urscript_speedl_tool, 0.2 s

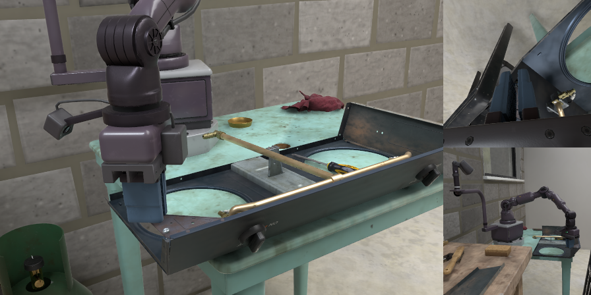R -93 217 440, 0 100 0, 12 0 99, 7. Camera 307, -1 32 95, 100 4 0

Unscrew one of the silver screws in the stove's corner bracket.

speedl(in_tool([0.000, 0.000, 0.000, 0.03, 0.01, -1.95]), a=5)
rq_move(244)
